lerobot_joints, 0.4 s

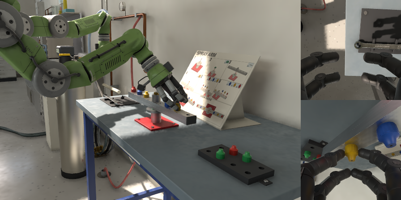R joints -12 -1 28 86 113 108 106, 587 -228 115, 46 -45 -77, 71 71 0, 20, tips 18 -16 145, 18 19 146, -18 7 142, -18 -7 142. L joints 27 22 58 25 131 133 -165, 561 441 158, -1 -1 -100, 2 -100 1, 35, tips 19 25 130, 18 -25 131, -18 -25 130, -18 25 130. Torso joints 755. Base. Camera 86 -923 328, 47 85 -23, 88 -48 1
{"right_j1.pos": -11.9, "right_j2.pos": -1.2, "right_j3.pos": 28.3, "right_j4.pos": 86.4, "right_j5.pos": 112.9, "right_j6.pos": 108.0, "right_j7.pos": 105.9, "right_grip.pos": 16, "right_thumb_x.pos": 17.7, "right_thumb_y.pos": -16.4, "right_thumb_z.pos": 145.2, "right_index_x.pos": 18.4, "right_index_y.pos": 19.2, "right_index_z.pos": 145.8, "right_middle_x.pos": -18.4, "right_middle_y.pos": 6.8, "right_middle_z.pos": 142.1, "right_ring_x.pos": -18.4, "right_ring_y.pos": -7.1, "right_ring_z.pos": 142.1, "left_j1.pos": 26.9, "left_j2.pos": 21.7, "left_j3.pos": 57.6, "left_j4.pos": 25.4, "left_j5.pos": 131.3, "left_j6.pos": 132.7, "left_j7.pos": -164.8, "left_grip.pos": 27, "left_thumb_x.pos": 19.0, "left_thumb_y.pos": 25.4, "left_thumb_z.pos": 130.3, "left_index_x.pos": 18.4, "left_index_y.pos": -25.2, "left_index_z.pos": 130.8, "left_middle_x.pos": -18.4, "left_middle_y.pos": -24.6, "left_middle_z.pos": 130.4, "left_ring_x.pos": -18.4, "left_ring_y.pos": 25.0, "left_ring_z.pos": 130.5, "t1.pos": 755.2, "forward.pos": 0.0, "left.pos": 0.0, "turn_left.pos": 0.0}

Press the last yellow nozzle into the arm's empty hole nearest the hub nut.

{"right_j1.pos": -10.8, "right_j2.pos": -1.3, "right_j3.pos": 31.6, "right_j4.pos": 87.6, "right_j5.pos": 111.1, "right_j6.pos": 112.4, "right_j7.pos": 100.4, "right_grip.pos": 28, "right_thumb_x.pos": 17.7, "right_thumb_y.pos": -24.8, "right_thumb_z.pos": 146.1, "right_index_x.pos": 18.4, "right_index_y.pos": 28.0, "right_index_z.pos": 146.5, "right_middle_x.pos": -18.4, "right_middle_y.pos": 21.6, "right_middle_z.pos": 145.8, "right_ring_x.pos": -18.4, "right_ring_y.pos": -21.8, "right_ring_z.pos": 145.7, "left_j1.pos": 26.9, "left_j2.pos": 21.6, "left_j3.pos": 57.7, "left_j4.pos": 25.4, "left_j5.pos": 131.3, "left_j6.pos": 132.8, "left_j7.pos": -164.9, "left_grip.pos": 27, "left_thumb_x.pos": 18.9, "left_thumb_y.pos": 25.9, "left_thumb_z.pos": 131.2, "left_index_x.pos": 18.4, "left_index_y.pos": -25.6, "left_index_z.pos": 130.6, "left_middle_x.pos": -18.4, "left_middle_y.pos": -24.5, "left_middle_z.pos": 130.3, "left_ring_x.pos": -18.4, "left_ring_y.pos": 24.5, "left_ring_z.pos": 130.4, "t1.pos": 755.1, "forward.pos": 0.2, "left.pos": 0.0, "turn_left.pos": 0.0}
